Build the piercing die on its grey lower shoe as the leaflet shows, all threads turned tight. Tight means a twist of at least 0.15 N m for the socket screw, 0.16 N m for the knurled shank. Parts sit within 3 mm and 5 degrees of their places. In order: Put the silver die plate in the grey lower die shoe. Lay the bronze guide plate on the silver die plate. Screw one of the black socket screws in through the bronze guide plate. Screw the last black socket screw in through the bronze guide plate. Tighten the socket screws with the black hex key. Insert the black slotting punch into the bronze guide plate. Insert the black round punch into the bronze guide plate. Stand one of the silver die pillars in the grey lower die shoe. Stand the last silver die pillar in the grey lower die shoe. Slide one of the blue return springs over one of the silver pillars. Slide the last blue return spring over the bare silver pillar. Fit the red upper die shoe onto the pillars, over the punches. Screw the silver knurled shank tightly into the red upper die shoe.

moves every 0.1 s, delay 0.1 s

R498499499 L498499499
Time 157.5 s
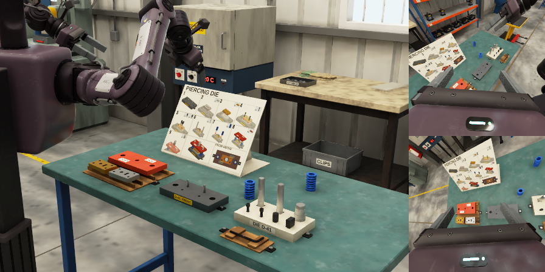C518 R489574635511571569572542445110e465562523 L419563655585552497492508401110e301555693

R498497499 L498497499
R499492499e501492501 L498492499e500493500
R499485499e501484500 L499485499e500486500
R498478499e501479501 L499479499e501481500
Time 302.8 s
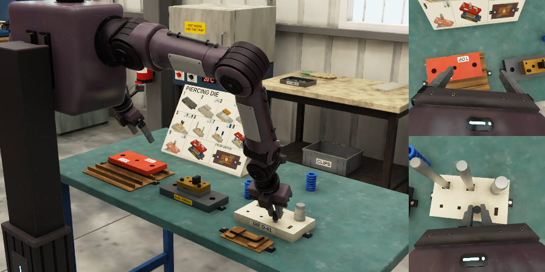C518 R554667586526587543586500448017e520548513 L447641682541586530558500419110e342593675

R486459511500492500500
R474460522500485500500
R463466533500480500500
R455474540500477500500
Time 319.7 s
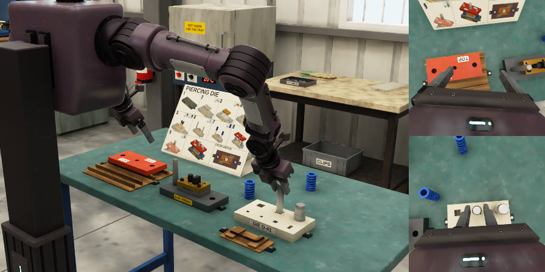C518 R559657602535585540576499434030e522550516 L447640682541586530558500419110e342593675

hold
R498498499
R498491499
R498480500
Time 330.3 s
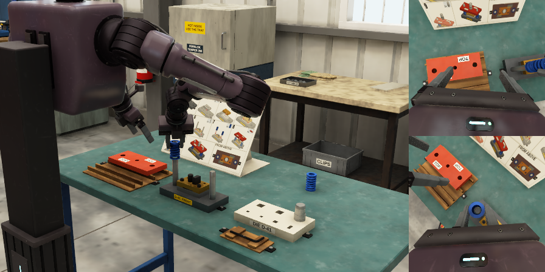C518 R476640654492585552599500515033e528573557 L447641682541586529558500419110e342592675

R500515499
R500522499
R500530499
R499535498
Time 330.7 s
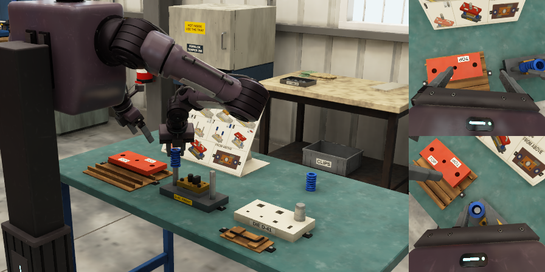C518 R476648654492585551599500515033e527575557 L447641682541586530558500419110e342592675

R499534499
R499527499
R500519499
R500511499
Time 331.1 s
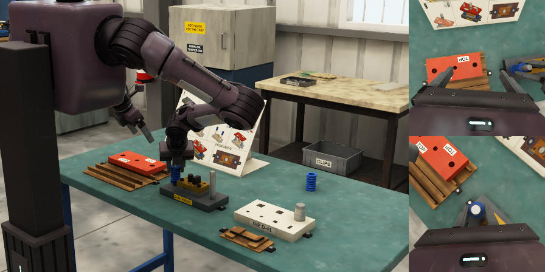C518 R476662654492585552599500515033e524580556 L447641682541586529558500419110e342592675

hold
hold
R499500499500500500516
hold
hold
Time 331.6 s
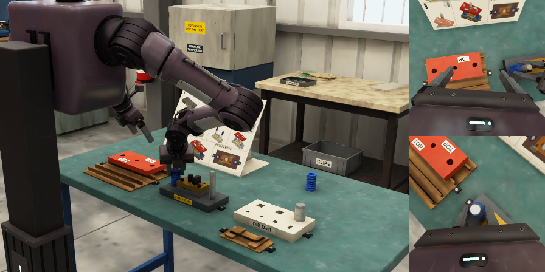C518 R476664654492585552599500515033e523581556 L447641682541586529558500419110e342592675

hold
hold
R500499499
R500497499
R500488499
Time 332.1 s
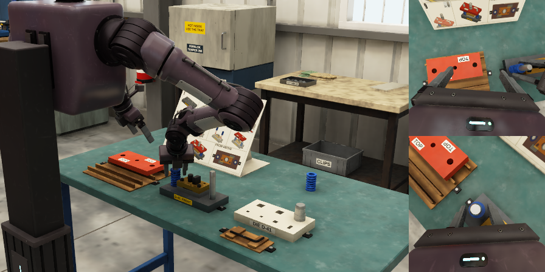C518 R476664654492585552599500515049e523581556 L447641682541586529558500419110e342592675

R500478499
R499472499
R501469499
R506467500500502500500
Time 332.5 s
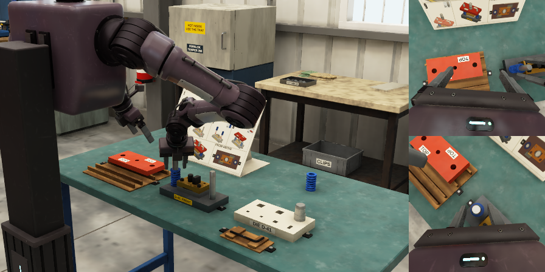C518 R476656654492585552599500515049e525579556 L447641682541586529558500419110e342592675

R515467500500504500500
R535474501501508500500
R553484502502511499500
R562493502502514499500
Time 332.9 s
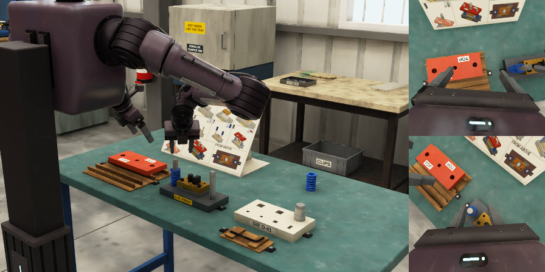C518 R484643655496585553600500508049e528573553 L447641682541586529558500419110e342592675

R564499503502515499500
R564502503502517499500e503491492
R564504502502518499500
R564504502502519499500
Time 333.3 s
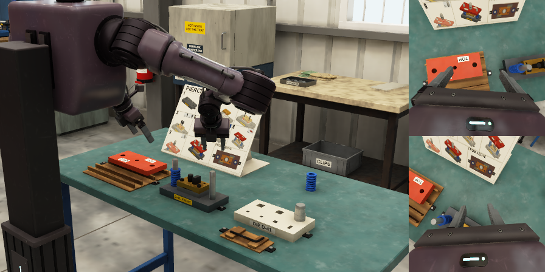C518 R513642656509583555599499485049e529568547 L447641682541586530558500419110e342593675

R563504502503519499500
R563504501503519498500
R563504501503519498500
R563504501502519499500
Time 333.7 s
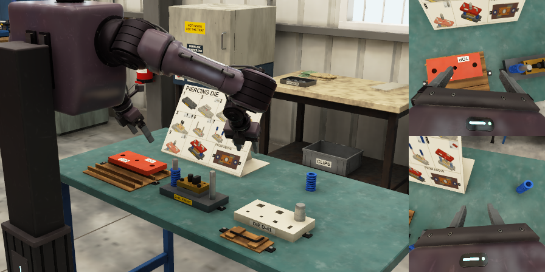C518 R541644657526581553591498458049e529567547 L447640682541586530558500419110e342593675

R563504501502519499500
R562506501502517498500
R561508501502516498500
R559512501502514499500
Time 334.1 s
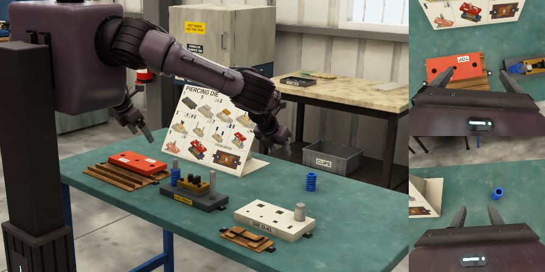C518 R570647658541579546575499434049e529569553 L447641682541586530558500419110e342593674

R553518501502512499500
R537521500501509499500
R519520500500505499500
R506511500500502499500
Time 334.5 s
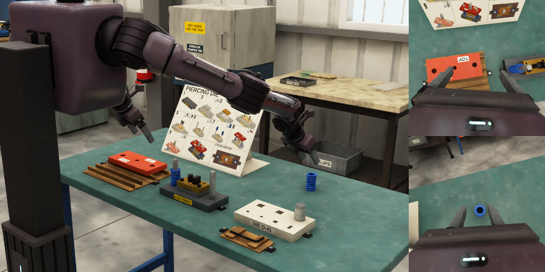C518 R593655659549578539562500421049e527573566 L447641682541586530558500419110e342593674

R499503499
hold
hold
R498507499
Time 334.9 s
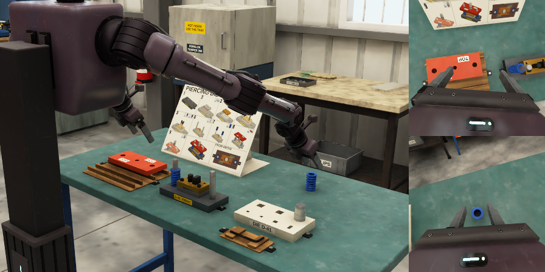C518 R595658659551577538560500420049e526575569 L447640682541586530558500419110e342593674

R497516499
R497519499500501500500
R498518500
R498517499
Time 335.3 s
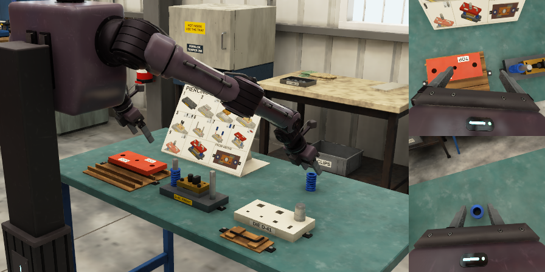C518 R595664659551577538560500420049e524577572 L447641682541586530558500419110e342593674

R498515498
R498508499
R499501499
hold
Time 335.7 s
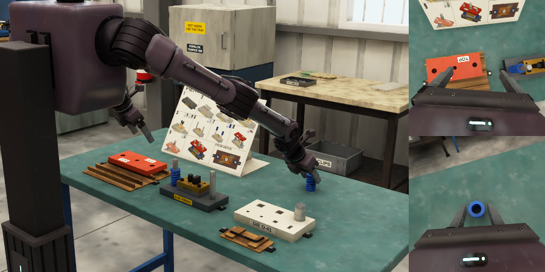C518 R594670659551577538560500420049e522580576 L447641682541586530558500419110e342593674

hold
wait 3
R498498499
hold
hold
